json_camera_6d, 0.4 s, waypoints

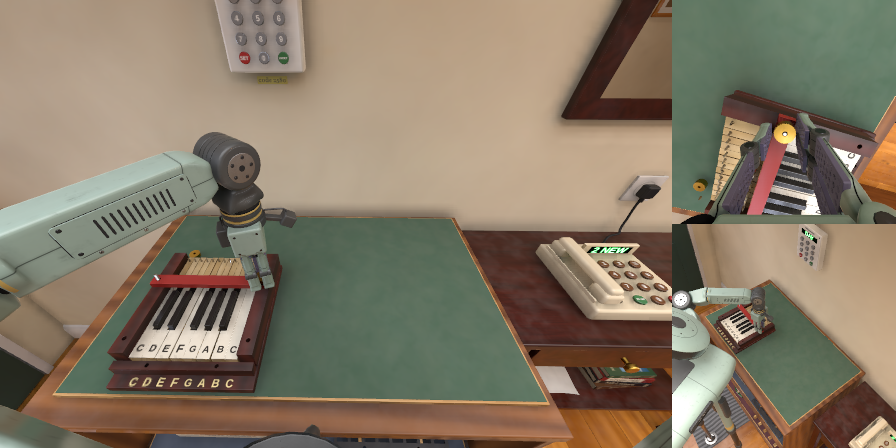R -152 100 524, 1 77 64, 29 61 -74, 31. Base. Camera 516, 0 -77 -64
{"arm": {"position": [-0.152, 0.100, 0.524], "rotation": [0.958, -0.186, 0.217, 0.286, 0.608, -0.741], "gripper": 0.031}, "base": [0.000, 0.000, 0.000]}

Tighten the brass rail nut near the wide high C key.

{"arm": {"position": [-0.152, 0.101, 0.524], "rotation": [0.363, -0.592, 0.719, 0.932, 0.225, -0.285], "gripper": 0.031}, "base": [0.000, 0.000, 0.000]}
